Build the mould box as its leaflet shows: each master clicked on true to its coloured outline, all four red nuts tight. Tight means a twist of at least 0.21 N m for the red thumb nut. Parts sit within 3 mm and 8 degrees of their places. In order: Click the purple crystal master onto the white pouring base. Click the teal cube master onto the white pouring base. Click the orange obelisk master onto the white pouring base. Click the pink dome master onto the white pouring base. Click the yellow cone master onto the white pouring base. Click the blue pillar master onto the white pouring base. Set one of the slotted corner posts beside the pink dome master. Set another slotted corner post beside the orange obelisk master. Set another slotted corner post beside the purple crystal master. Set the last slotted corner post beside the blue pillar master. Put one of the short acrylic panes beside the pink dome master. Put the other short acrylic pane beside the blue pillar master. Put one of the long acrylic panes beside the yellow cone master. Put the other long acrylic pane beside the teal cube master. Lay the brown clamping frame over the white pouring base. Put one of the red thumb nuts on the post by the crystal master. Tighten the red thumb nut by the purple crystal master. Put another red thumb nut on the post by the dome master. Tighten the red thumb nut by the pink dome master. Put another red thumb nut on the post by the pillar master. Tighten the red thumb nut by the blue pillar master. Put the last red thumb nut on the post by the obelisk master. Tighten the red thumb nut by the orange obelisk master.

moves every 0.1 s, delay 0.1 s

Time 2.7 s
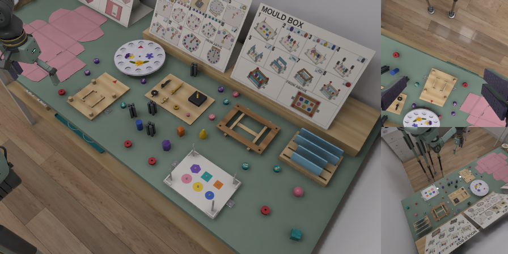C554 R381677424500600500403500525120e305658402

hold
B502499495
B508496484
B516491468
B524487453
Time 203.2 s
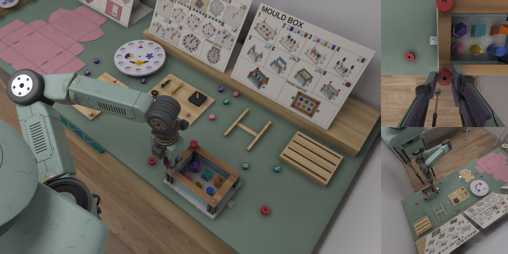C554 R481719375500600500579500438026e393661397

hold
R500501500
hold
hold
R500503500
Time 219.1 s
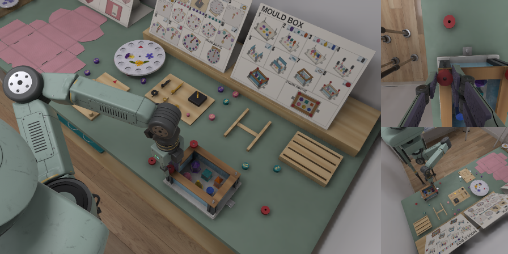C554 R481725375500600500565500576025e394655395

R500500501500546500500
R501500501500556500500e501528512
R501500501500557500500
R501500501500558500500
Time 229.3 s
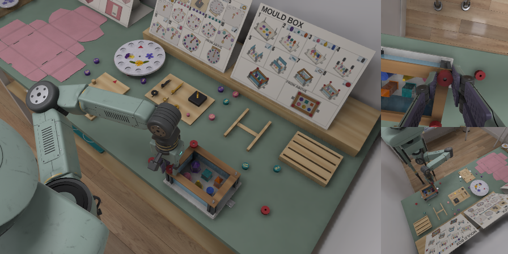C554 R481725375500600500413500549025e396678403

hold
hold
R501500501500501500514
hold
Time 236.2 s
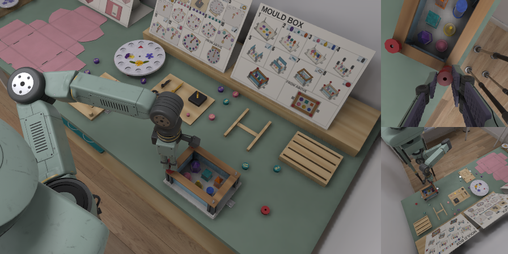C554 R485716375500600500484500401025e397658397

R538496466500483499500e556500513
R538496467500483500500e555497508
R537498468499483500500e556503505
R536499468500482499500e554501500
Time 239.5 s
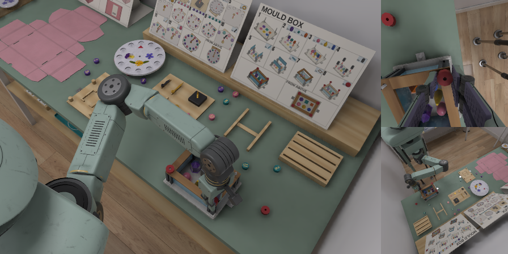C554 R515724349500600500418500443025e446676407

R499502501501551500500
R499502501501552500500e502502499
R499501501500553500500e499497499
R499501501500552500500
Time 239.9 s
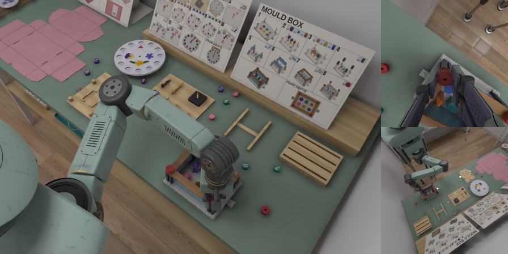C554 R515724349500600500401500515025e446677407

R499501501501552500500e501503500
R499501501501553500500e499494499
R499501501501552500500
R499501501501551500500e500504501
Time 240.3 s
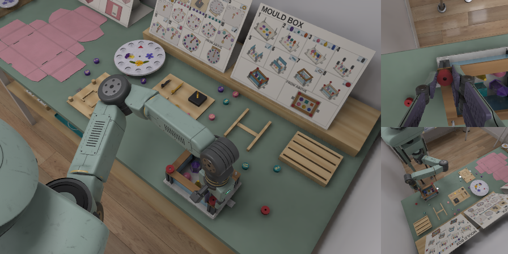C554 R515724349500600500439501579025e446676407

R499501502501553500500e499496499
R499501502501553500500
R499501502501550500500
R500501502501543500500
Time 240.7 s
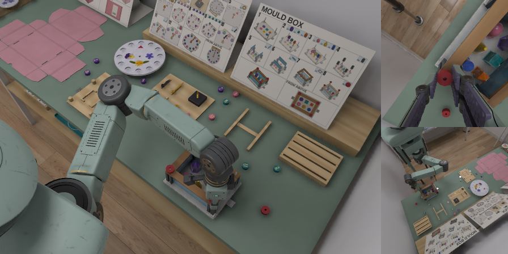C554 R514724349500600499511501599025e446677407

R500501502501532500510
R500501502501517500500
R500501502501506500500
hold
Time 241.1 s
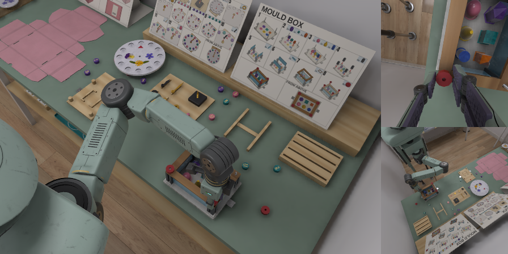C554 R514724349500600500547500588033e447681407

hold
hold
hold
R500500499500492500500
R500500499500482500500
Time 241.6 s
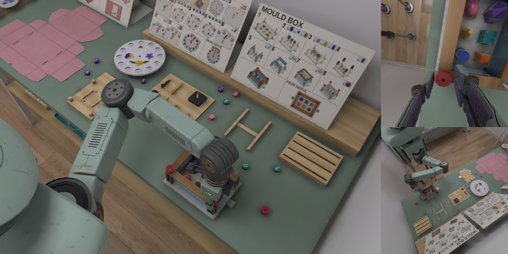C554 R514724349500600500548500588035e447681407

R500500499500467500500
R500500500500455500500
R500500500500448500500
R500500500499447500500
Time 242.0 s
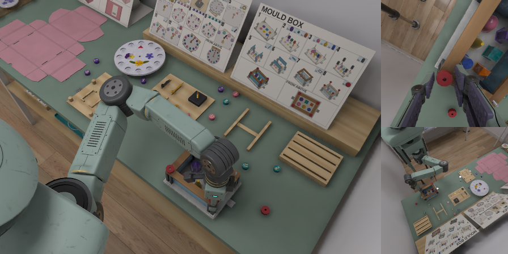C554 R514724349500600501505499600035e446677407

R500500500500447500500
R500500500500446500500
R500500500500446499500e493479496
R500500500500447499500
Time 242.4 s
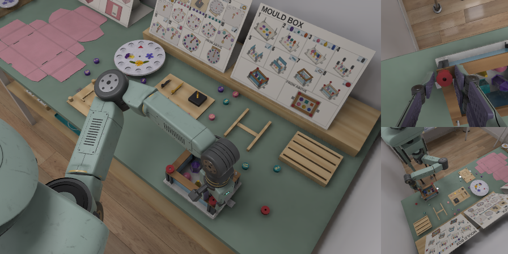C554 R514725349500600500432499574035e445669406

R499500500500447500500
R500500500499447500500
R500499501500448500500e498496499
R500500500500447500500
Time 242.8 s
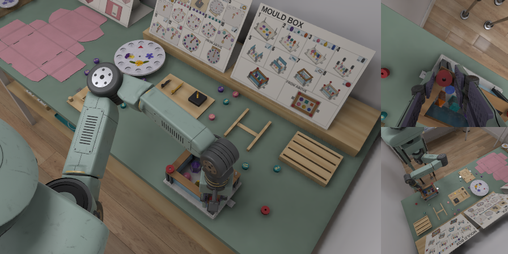C554 R514725349500600500400500504035e442660403

R500500500500446500500e500504502
R500500500500446500500e500502501
R500500500500448500500e501506502
R500500500500447500500e500500500
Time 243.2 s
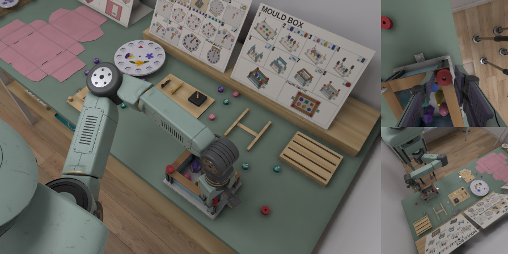C554 R514724349500600500426500432035e442661404

R500500500500447500500e500502501
R500500500500446500500e500500500
R500500500500446500500e499498499
R500500500501447500500e501501500
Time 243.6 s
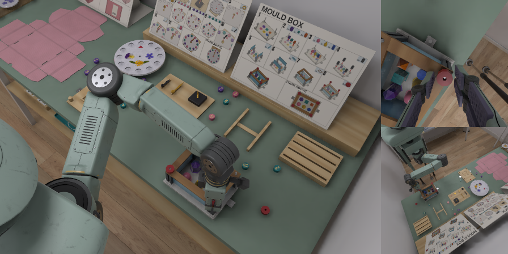C554 R514724349500600500496500400035e442662404

R500500500501447500500
R500500500500448500500e500502501
R499500500500447500500e499502501
R500501500500446500500e500503501
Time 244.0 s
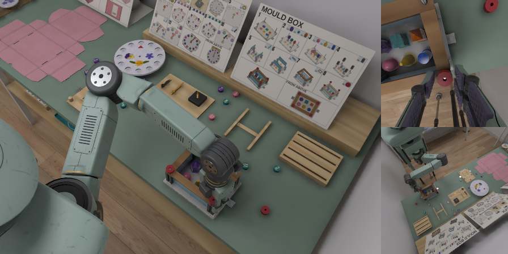C554 R514724349500600500568500427035e442661404

R500500500500447500500e500500500
R500500500500447500500
R500500500500447500500e499494498
R500500500501451500500e500501501
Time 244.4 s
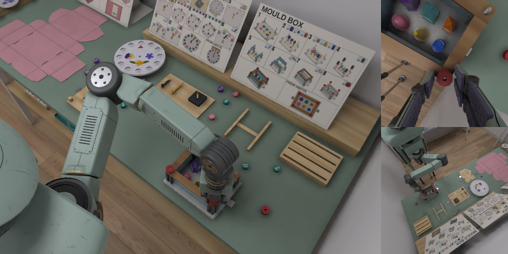C554 R514725349500600500600500497035e442660403

R501500500500469499500
R500500500500488500500
hold
R500500500500501500465
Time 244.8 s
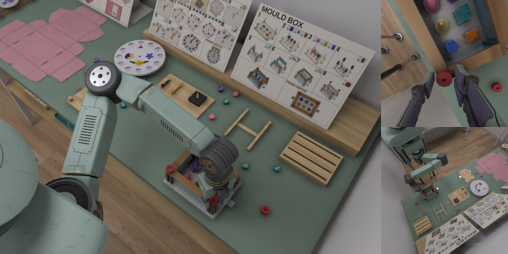C554 R514725349500600500590500543035e442659403

R500500500
hold
hold
hold
